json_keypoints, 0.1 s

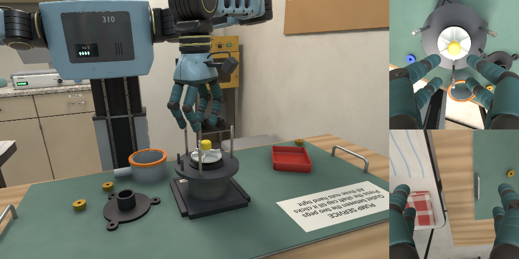R 471 -234 243, 0 0 -100, 0 100 0, 112, tips 19 -66 131, 19 66 131, -19 66 131, -19 -66 131. L 484 230 171, 0 0 -100, 61 -79 0, 33, tips 19 24 131, 19 -25 131, -19 -25 131, -19 25 131. Base. Camera 966 146 322, -93 15 -33, 17 98 -4
{"right": {"points": [470.9, -233.6, 362.7, 470.7, -299.5, 242.8, 470.7, -167.8, 242.7], "thumb": [18.6, -65.9, 131.2], "index": [18.6, 65.7, 131.2], "middle": [-18.6, 65.7, 131.2], "ring": [-18.6, -65.7, 131.2]}, "left": {"points": [484.3, 230.3, 291.5, 499.8, 208.8, 171.5, 467.8, 250.7, 171.4], "thumb": [18.5, 23.7, 131.1], "index": [18.6, -25.2, 131.4], "middle": [-18.6, -25.2, 131.3], "ring": [-18.6, 24.6, 131.5]}, "base": [0.0, 0.0, 0.000]}

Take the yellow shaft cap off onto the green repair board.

{"right": {"points": [470.8, -233.7, 362.7, 470.6, -299.7, 242.9, 470.6, -168.0, 242.6]}, "left": {"points": [484.8, 232.0, 279.8, 498.6, 213.6, 159.8, 470.9, 250.5, 159.9], "thumb": [18.5, 22.7, 131.1], "index": [18.6, -23.2, 131.4], "middle": [-18.6, -23.2, 131.3], "ring": [-18.6, 23.6, 131.5]}, "base": [-0.2, 0.0, 0.000]}
